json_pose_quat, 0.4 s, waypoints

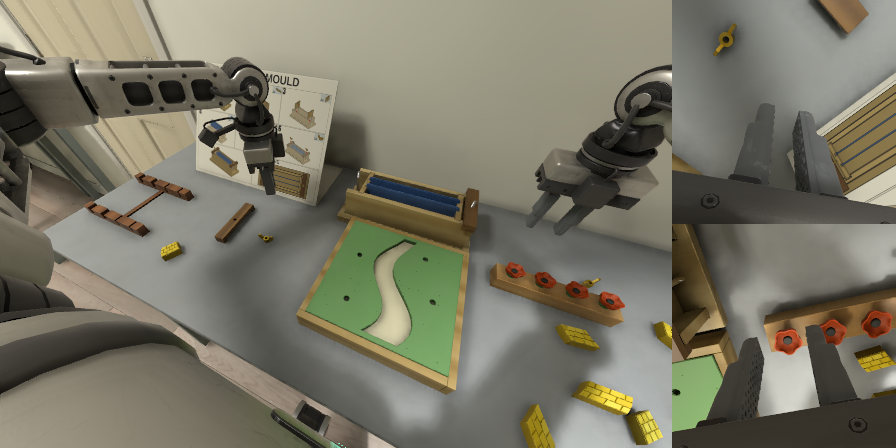R 531 -169 990, 1 0 -100, 3 -100 0, 33. L 437 356 958, 0 0 -100, 81 59 0, 16. Base. Head 26 47. Camera 112 35 1299, 61 30 -73, 44 -90 0
{"right": {"position": [0.531, -0.169, 0.990], "rotation": [0.000, -1.000, -0.015, -0.004], "gripper": 0.033}, "left": {"position": [0.437, 0.356, 0.958], "rotation": [0.001, -0.454, -0.891, 0.000], "gripper": 0.016}, "base": [0.000, 0.000, 0.000], "head": [0.451, 0.822]}

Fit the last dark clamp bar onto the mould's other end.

{"right": {"position": [0.477, -0.294, 0.979], "rotation": [0.000, -1.000, -0.016, -0.001]}, "left": {"position": [0.411, 0.391, 0.947], "rotation": [0.000, -0.243, -0.970, 0.001]}}
